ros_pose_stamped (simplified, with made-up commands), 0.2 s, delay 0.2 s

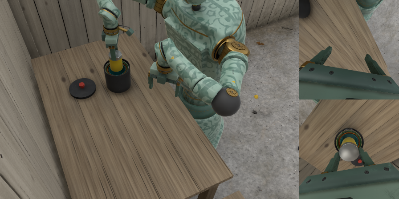R 439 -151 210, 0 1 -100, 57 82 1, 58. L 371 151 195, 1 0 -100, -56 83 0, 104. Base. Camera 866 805 1090, -35 -54 -76, -84 55 0
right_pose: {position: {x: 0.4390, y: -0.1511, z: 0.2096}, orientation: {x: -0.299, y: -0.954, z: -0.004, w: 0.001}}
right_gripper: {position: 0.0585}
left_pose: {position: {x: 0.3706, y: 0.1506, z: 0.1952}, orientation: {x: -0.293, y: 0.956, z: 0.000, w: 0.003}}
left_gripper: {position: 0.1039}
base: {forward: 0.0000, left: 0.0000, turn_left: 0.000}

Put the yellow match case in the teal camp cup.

right_pose: {position: {x: 0.4385, y: -0.1504, z: 0.1656}, orientation: {x: -0.299, y: -0.954, z: -0.004, w: 0.000}}
right_gripper: {position: 0.0490}
left_pose: {position: {x: 0.3705, y: 0.1507, z: 0.1952}, orientation: {x: -0.294, y: 0.956, z: 0.000, w: 0.003}}
